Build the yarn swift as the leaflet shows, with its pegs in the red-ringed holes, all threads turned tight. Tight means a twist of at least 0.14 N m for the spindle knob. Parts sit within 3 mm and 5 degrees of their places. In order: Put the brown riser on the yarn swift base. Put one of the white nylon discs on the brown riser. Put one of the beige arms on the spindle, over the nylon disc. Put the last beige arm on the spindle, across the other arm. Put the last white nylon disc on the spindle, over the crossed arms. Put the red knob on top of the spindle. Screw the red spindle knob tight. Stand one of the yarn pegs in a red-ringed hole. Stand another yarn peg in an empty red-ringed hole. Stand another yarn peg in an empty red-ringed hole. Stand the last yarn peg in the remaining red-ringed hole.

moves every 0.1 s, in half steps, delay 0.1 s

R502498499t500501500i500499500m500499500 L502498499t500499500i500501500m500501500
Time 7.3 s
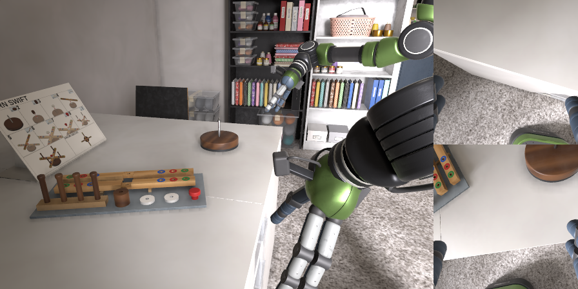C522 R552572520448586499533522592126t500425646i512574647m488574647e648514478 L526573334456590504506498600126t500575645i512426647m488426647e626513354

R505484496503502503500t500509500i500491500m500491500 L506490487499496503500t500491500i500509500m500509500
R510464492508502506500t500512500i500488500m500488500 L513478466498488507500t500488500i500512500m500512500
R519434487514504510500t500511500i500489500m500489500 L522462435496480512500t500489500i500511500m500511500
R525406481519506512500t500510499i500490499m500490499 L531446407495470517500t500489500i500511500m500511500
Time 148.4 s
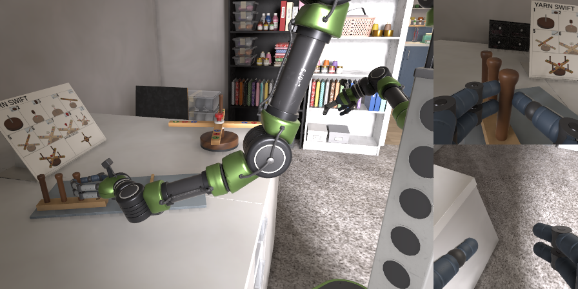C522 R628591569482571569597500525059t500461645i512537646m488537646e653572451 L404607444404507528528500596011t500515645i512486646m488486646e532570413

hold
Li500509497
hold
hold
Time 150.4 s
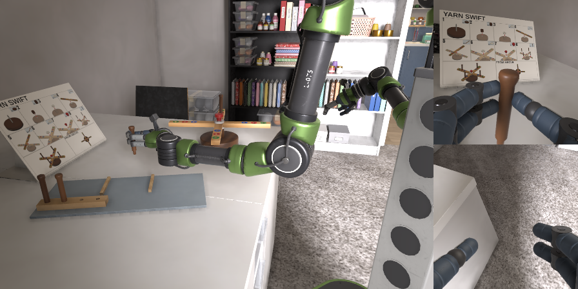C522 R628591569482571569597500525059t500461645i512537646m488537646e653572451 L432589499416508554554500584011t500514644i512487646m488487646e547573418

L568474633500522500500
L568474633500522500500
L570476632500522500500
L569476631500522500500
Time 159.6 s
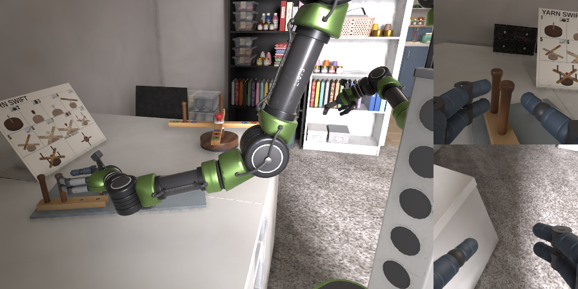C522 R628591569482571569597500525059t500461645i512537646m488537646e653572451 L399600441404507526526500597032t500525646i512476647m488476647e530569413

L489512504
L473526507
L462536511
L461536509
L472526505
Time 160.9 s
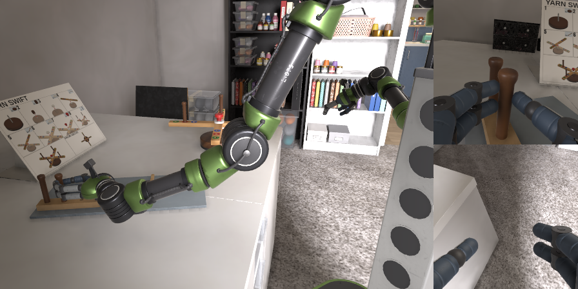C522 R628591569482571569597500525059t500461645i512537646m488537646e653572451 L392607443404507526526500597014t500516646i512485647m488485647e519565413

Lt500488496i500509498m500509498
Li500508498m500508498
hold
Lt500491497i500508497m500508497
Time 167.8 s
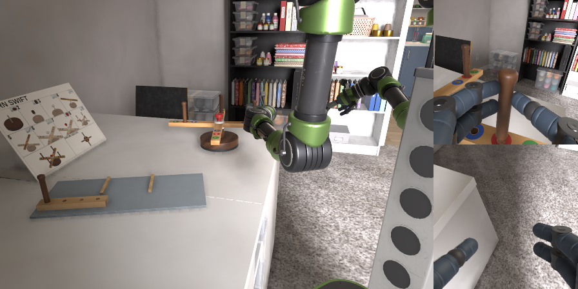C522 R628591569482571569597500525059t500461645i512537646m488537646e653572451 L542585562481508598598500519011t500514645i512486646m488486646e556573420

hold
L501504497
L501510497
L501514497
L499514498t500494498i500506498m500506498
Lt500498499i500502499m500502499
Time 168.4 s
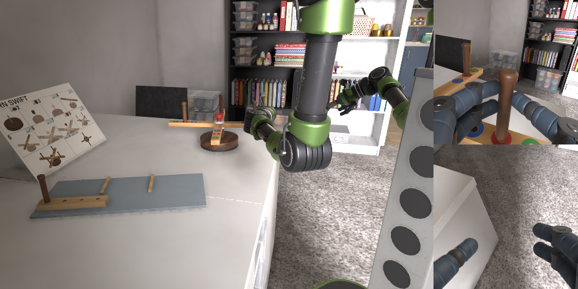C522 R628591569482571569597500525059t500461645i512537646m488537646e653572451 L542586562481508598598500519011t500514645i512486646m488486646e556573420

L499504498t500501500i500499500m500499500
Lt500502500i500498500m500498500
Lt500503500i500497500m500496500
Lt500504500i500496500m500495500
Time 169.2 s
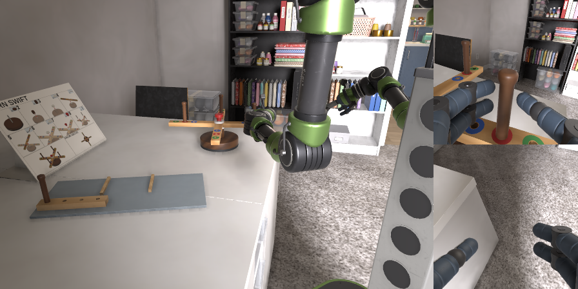C522 R628591569482571569597500525059t500461645i512537646m488537646e653572451 L542587562481508598598500519026t500522645i512479647m488479646e556573421

hold
hold
L506490475
L506482449500498500500t500501500i500499500m500499500
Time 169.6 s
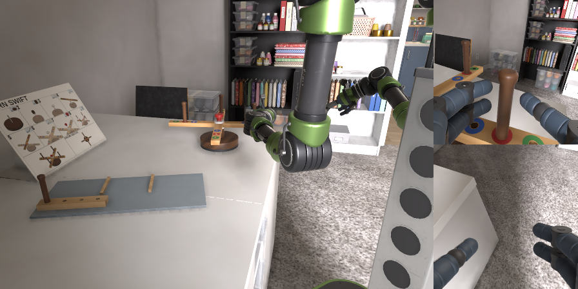C522 R628591569482571569597500525059t500461645i512537646m488537646e653572451 L542587562481508598598500519030t500524645i512477647m488477646e556573421

L484482419500492500500
L454486404502484499500
L420494399503476501500m500499500
L398502402503470501500
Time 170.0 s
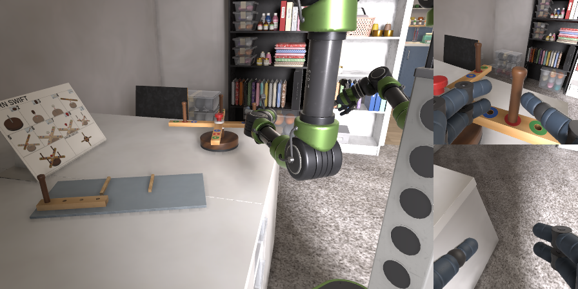C522 R628591569482571569597500525059t500461645i512537646m488537646e653572451 L538585550477508597597500523032t500525645i512476647m488477646e558573411

L387508406500466500500
L384512409500466500500
L382512410500464500500
L382512410500464500500
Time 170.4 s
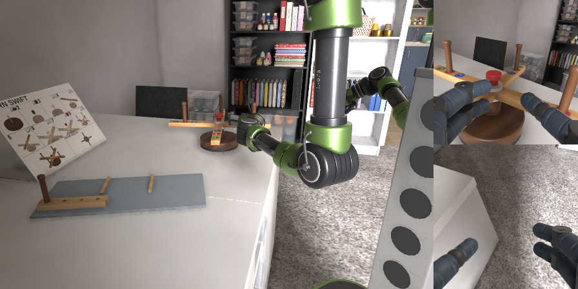C522 R628591569482571569597500525059t500461645i512537646m488537646e653572451 L520586536461508592592500539032t500525645i512476647m488476646e563572402

L379510409501464502500
L379510409500464500500
L380512411500464500500
L380512411500464500500
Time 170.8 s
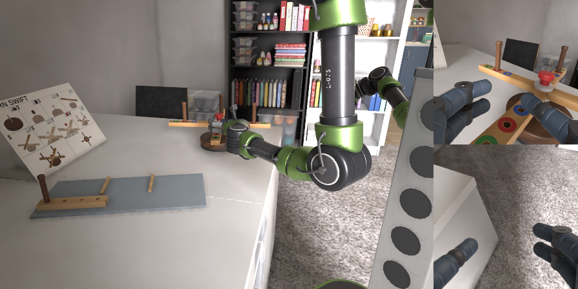C522 R628591569482571569597500525059t500461645i512537646m488537646e653572451 L501588523445507583583500556032t500525645i512476647m488476646e568571399

L382514410500464500500
L382512410501464502500
L382512410500464500500
L380512411500464500500
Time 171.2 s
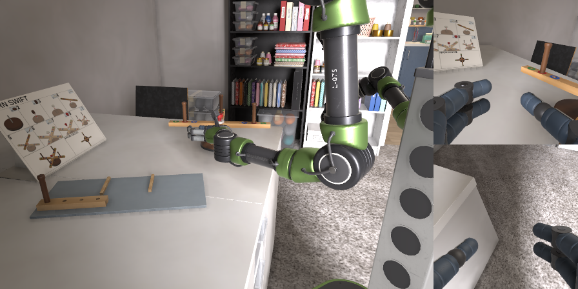C522 R628591569482571569597500525059t500461645i512537646m488537646e653572451 L482590509430507571571500570032t500525645i512476647m488476646e572571401

L380512411500466500500
L378512411500464500500
L378512411500464500500
L379512409500464500500
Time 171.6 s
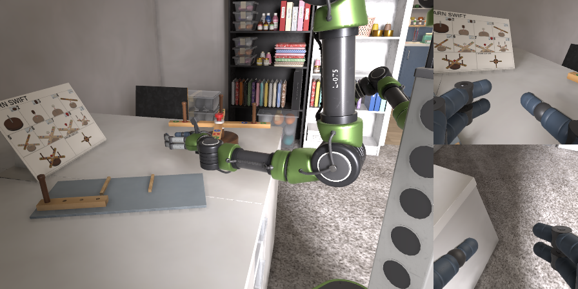C522 R628591569482571569597500525059t500461645i512537646m488537646e653572451 L465592497420507559560500580032t500525645i512476647m488476646e571572405

L380512411500464500500
L380512411500466500500
L378512411500464500500
L378512411500464500500
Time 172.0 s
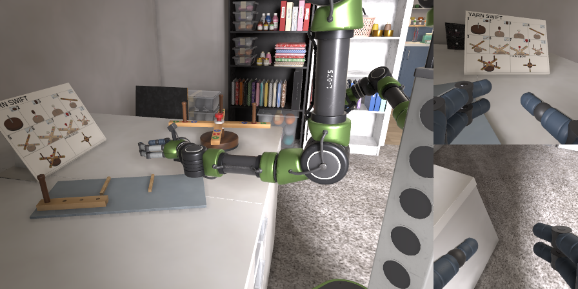C522 R628591569482571569597500525059t500461645i512537646m488537646e653572451 L445594484410507544544500590032t500525645i512476647m488476646e565573410

L380512411500464500500
L380512411500464500500
L380510411500466500500
L380510411500466500500
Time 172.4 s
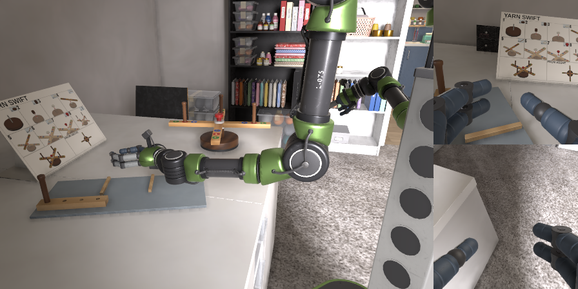C522 R628591569482571569597500525059t500461645i512537646m488537646e653572451 L423597469403507524524500597032t500525645i512476647m488476646e555573414

L378510411500464500500
L380512411502464499500
L384510418502466499500
L394510421500470500500
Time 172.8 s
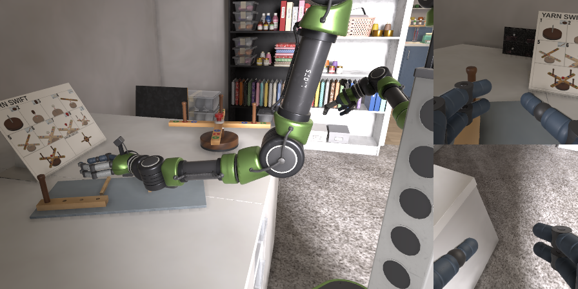C522 R628591569482571569597500525059t500461645i512537646m488537646e653572451 L406598457401507508508500600032t500525645i512476647m488476646e542572417

L409508432500474500500
L425506444499478498500
L451504462
hold
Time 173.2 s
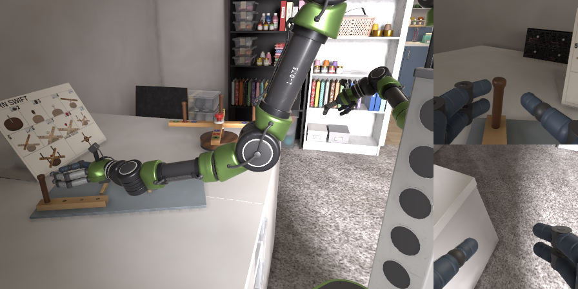C522 R627591569482571569597500525059t500461645i512537646m488537646e653572451 L389600445401507492492500600032t500525645i512476647m488476646e528568419

L490500491500496500500
L499498498
hold
hold
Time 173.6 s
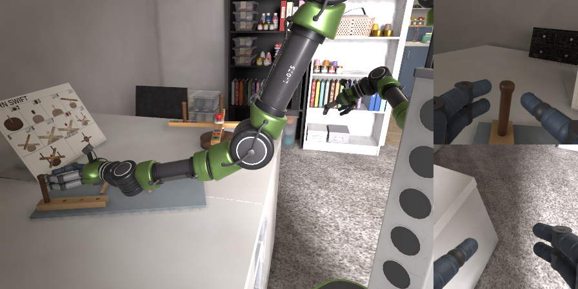C522 R628591569482571569597500525059t500461645i512537646m488537646e653572451 L387600443401507490490500599032t500525645i512476647m488476646e524567419

L487512500
L474526498
L463536496
L462536494
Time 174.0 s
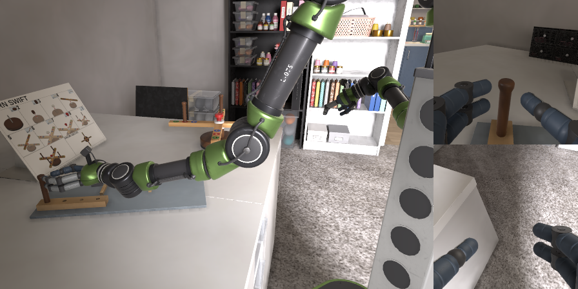C522 R628591569482571569597500525059t500461645i512537646m488537646e653572451 L384603443401507490490500599032t500525645i512476647m488476646e522566419

L473526495
hold
hold
Lt500496500i500504500m500504500
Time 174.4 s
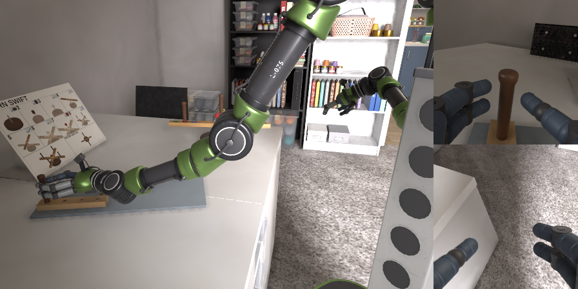C522 R627591569482571569597500525059t500461645i512537646m488537646e653572451 L380607442401507490490500599032t500525645i512476647m488476646e513562420

Lt500488500i500512500m500512500
Li500512500
Lt500497500i500501500m500502500
Lt500496499i500504499m500503499
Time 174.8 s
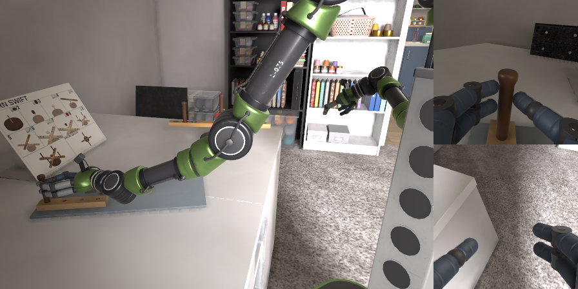C522 R628591569482571569597500525059t500461645i512537646m488537646e653572451 L380607442401507490490500599015t500516645i512484647m488484647e512562420

Lt500493497i500506498m500505498
Lt500489496i500510497m500509497
hold
hold
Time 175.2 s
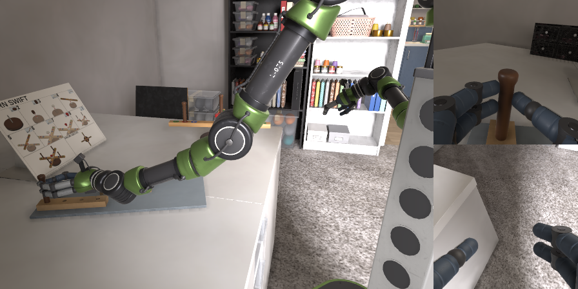C522 R628591569482571569597500525059t500461645i512537646m488537646e653572451 L380607442401507490490500599011t500514645i512486646m488486646e512562420

hold
hold
L504496501
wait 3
L503474501
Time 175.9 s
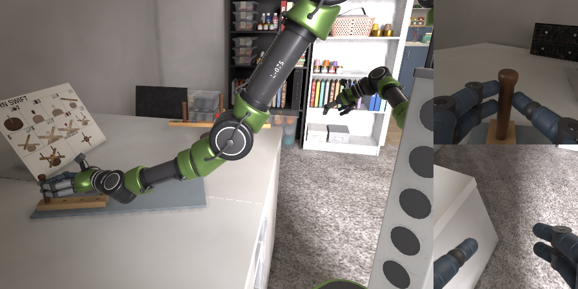C522 R628591569482571569597500525059t500461645i512537646m488537646e653572451 L380607443401507490490500599011t500514645i512486646m488486646e513562420

L508452504500502500500
L529440517500506500500
L557444535500514500500
L585454555500522500500
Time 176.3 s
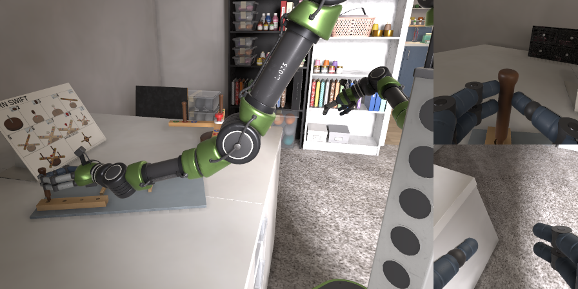C522 R627591569482571569597500525059t500461645i512537646m488537646e653572451 L382601444401507491491500600011t500514645i512486646m488486646e517564420

L605464569501526502500
L616472576501530502500
L620474581501532502500
L622476582500534500500
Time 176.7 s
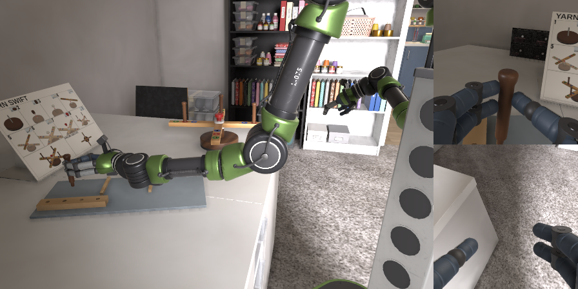C522 R628591569482571569597500525059t500461645i512537646m488537646e653572451 L395596453400507503503500600011t500514645i512486646m488486646e532570419

L623476584500534500500
L623476584500534500500
L621476585500532500500
L620476583500532500500
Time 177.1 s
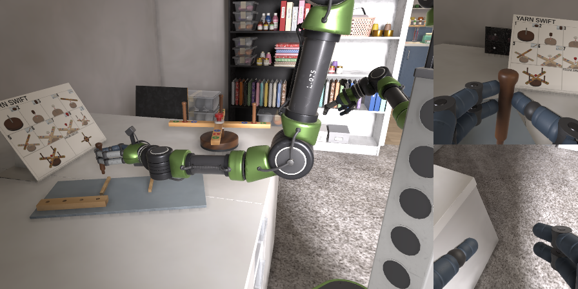C522 R628591569482571569597500525059t500461645i512537646m488537646e653572451 L417592468403508523523500597011t500514645i512486646m488486646e547573416

L620476583500534500500
L620476583501534502500
L620476583501534502500
L621476585501534502500
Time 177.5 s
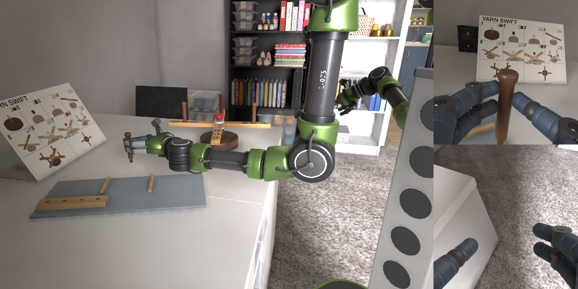C522 R628591569482571569597500525059t500461645i512537646m488537646e653572451 L435589481408508539539500592011t500514645i512486646m488486646e559573413

L621476585500534500500
L620478583500534500500
L620478583500534500500
L620476583502534499500
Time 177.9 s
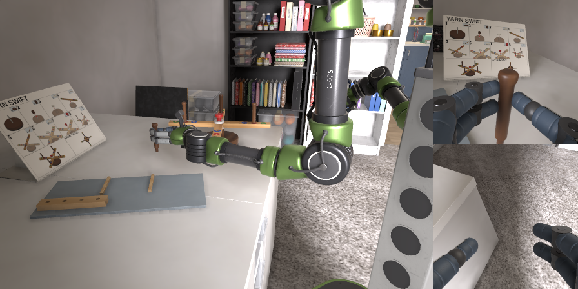C522 R628591569482571569597500525059t500461645i512537646m488537646e653572451 L454586495417508554555500584011t500514645i512486646m488486646e566573409

L620476583502534499500
L618476584500534500500
L618478584500534500500
L618476584500534500500
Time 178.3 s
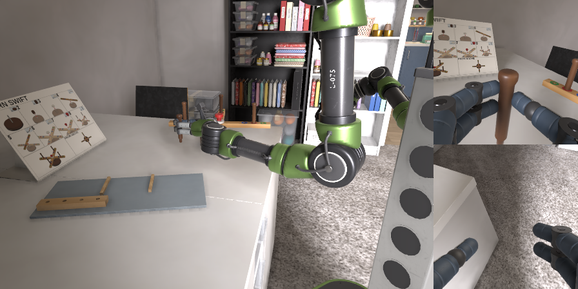C522 R628591569482571569597500525059t500461645i512537646m488537646e653572451 L473582508427508568568500573011t500514645i512486646m488486646e570572405

L618476584500534500500
L616478582500534500500
L609482576500532500500
L589494562502526499500
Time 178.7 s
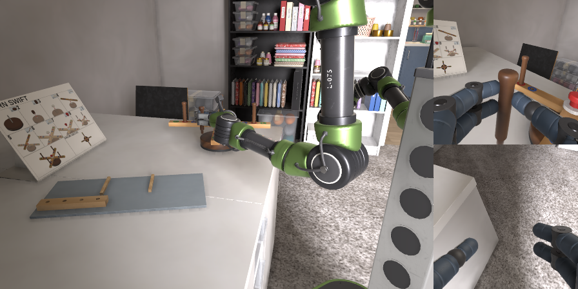C522 R628591569482571569597500525059t500461645i512537646m488537646e653572451 L492579521440508580580500560011t500514645i512486646m488486646e569572402

L566508545502518499500
L539512527500512500500
L519508512500506500500
L508502504
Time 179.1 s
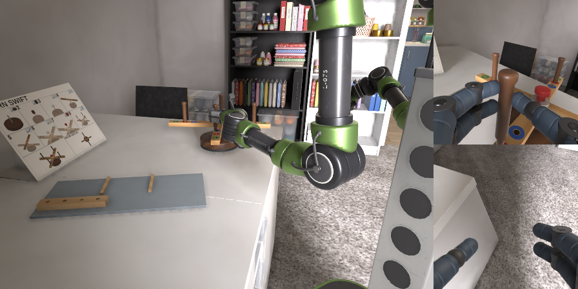C522 R628591569482571569597500525059t500461645i512537646m488537646e653572451 L502580528448508585585499552011t500514645i512486646m488486646e566572401

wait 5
L499500498
hold
hold
hold
L499508498
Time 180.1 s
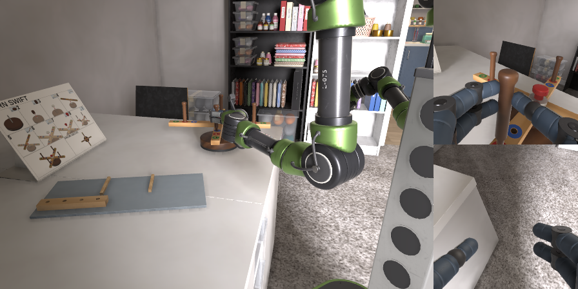C522 R628591569482571569597500525059t500461645i512537646m488537646e653572451 L503580529449508586586499551011t500514645i512486646m488486646e566572402

L497520499
L497526499
L497526499
L499518498
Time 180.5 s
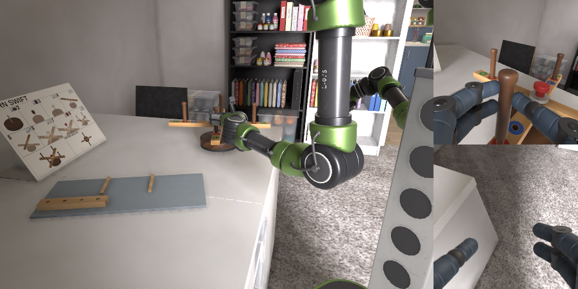C522 R628591569482571569597500525059t500461645i512537646m488537646e653572451 L502583529449508586586499551011t500514645i512486646m488486646e566572402

hold
L501504497
hold
hold
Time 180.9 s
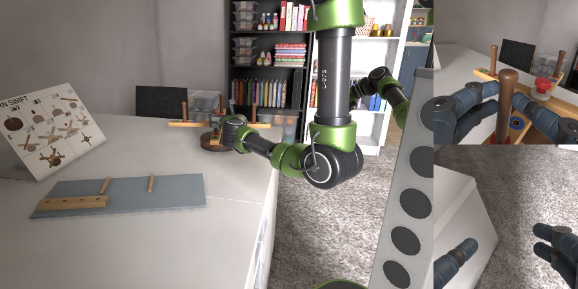C522 R628591569482571569597500525059t500461645i512537646m488537646e653572451 L502585529449508586586499551011t500514645i512486646m488486646e566572402

Li500509497
hold
L501504497
L501508497
L499512498
L500514500t500494498i500507497m500506498
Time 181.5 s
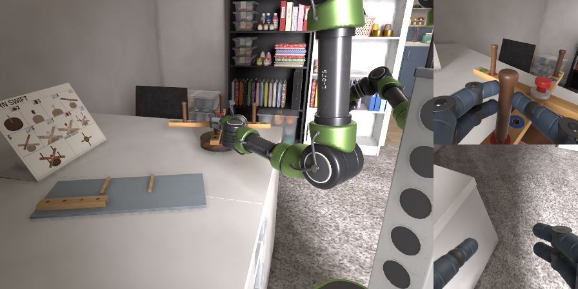C522 R628591569482571569597500525059t500461645i512537646m488537646e653572451 L502586529449508586586499551011t500514645i512486647m488486646e566572402

Lt500498499i500502499m500502499
Lt500501500i500499500m500499500
L501502497t500502500i500498500m500498500
L501500497t500503500i500497500m500496500
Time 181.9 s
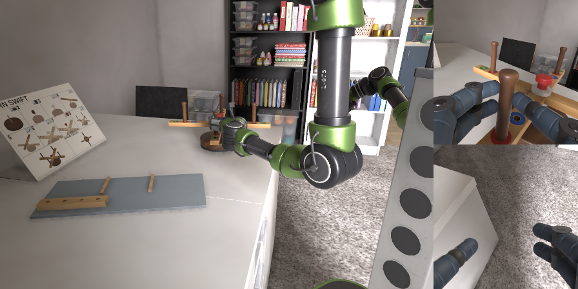C522 R628591569482571569597500525059t500461645i512537646m488537646e653572451 L502587529449508586586499551013t500515645i512486647m488486646e565572402

Lt500504500i500496500m500495500
Lt500507500i500493500m500494500
Lm500495500
hold
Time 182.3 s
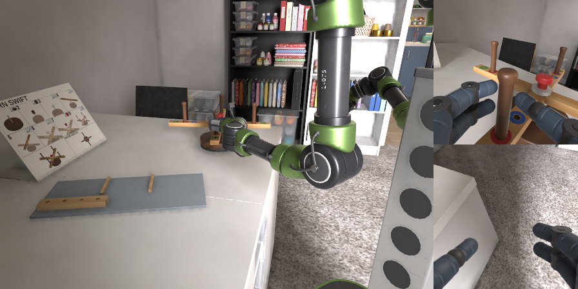C522 R628591569482571569597500525059t500461645i512537646m488537646e653572451 L502588529449508586586499551022t500520645i512482647m488481646e566572402

hold
Li500499500
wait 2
L514490478
L530482458497500499500t500505500i500495500m500495500
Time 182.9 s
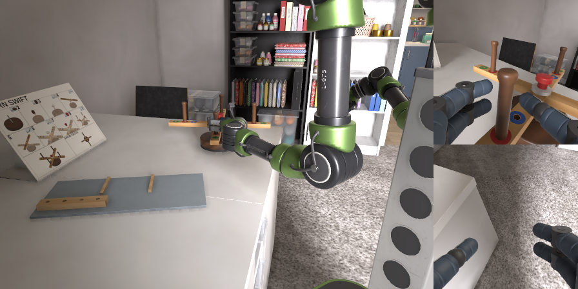C522 R628591569482571569597500525059t500461645i512537646m488537646e653572451 L502588529449508586586499551029t500523645i512477647m488478646e566572402

L557474433494500496500t500511500i500490500m500489500
L580470419489500493500
L601472414483500489500
L614474414478500486500
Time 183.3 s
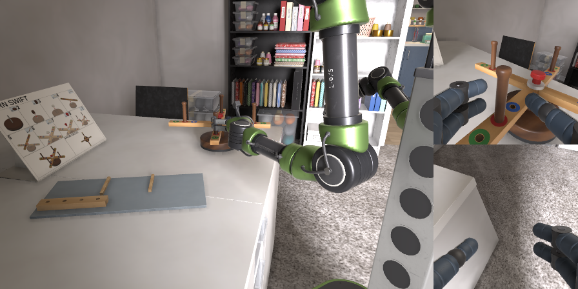C522 R628591569482571569597500525059t500461645i512537646m488537646e653572451 L509585521449512585586499551045t500532645i512470647m488470646e571570394

L618476419476500485500
L613478422476500487500
L596482435479500488500
L573486449484500491500
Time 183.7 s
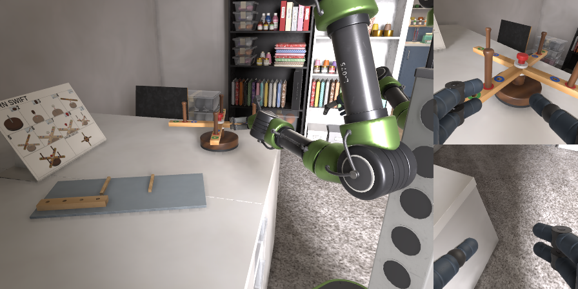C522 R628591569482571569597500525059t500461645i512537646m488537646e653572451 L526582508450526583586500552050t500534645i512467647m488467646e576563375

L546490467
hold
L510496492497500499500
hold
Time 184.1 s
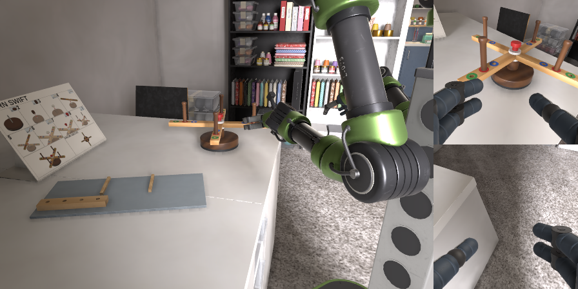C522 R628591569482570569597500525059t500461645i512537646m488537646e653572451 L535580501451533581586500552050t500534645i512467647m488467646e572558364

hold
hold
L500500500
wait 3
L501500502
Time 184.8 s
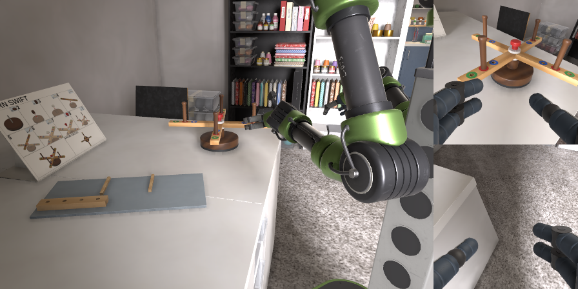C522 R628591569482571569597500525059t500461645i512537646m488537646e653572451 L536580501451534580586500552050t500534645i512467647m488467646e571558364

hold
hold
L500500500
hold
hold
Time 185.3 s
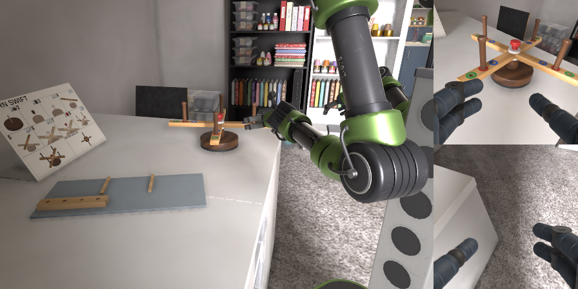C522 R628591569482571569597500525059t500461645i512537646m488537646e653572451 L536580501451534580586500552050t500534645i512467647m488467646e571558364

hold
hold
hold
hold
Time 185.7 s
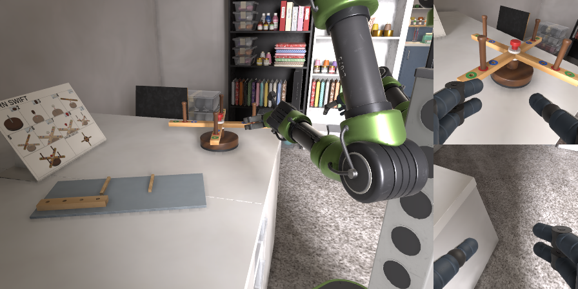C522 R628591569482571569597500525059t500461645i512537646m488537646e653572451 L536580501451534580586500552050t500534645i512467647m488467646e571558364

hold
hold
hold
hold
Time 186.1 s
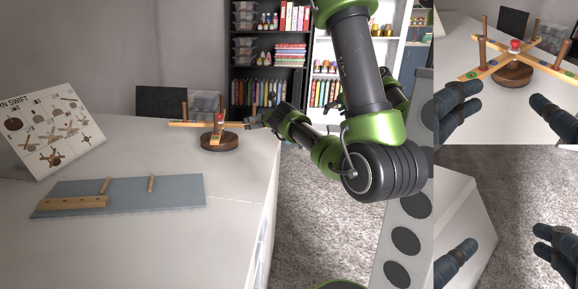C522 R628591569482571569597500525059t500461645i512537646m488537646e653572451 L536580501451534580586500552050t500534645i512467647m488467646e571558364

done
